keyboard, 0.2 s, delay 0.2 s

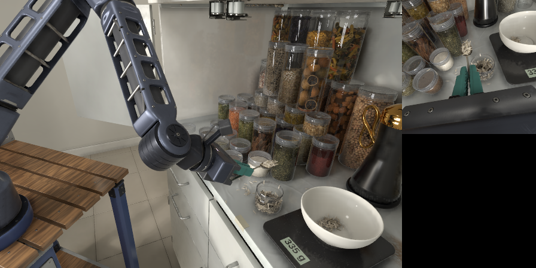R 107 347 480, 79 50 34, 40 0 -92, 6. Camera 453, 0 46 89, 100 0 0

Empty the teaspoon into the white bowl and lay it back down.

> d20 r5 s29 k1 j1 x6
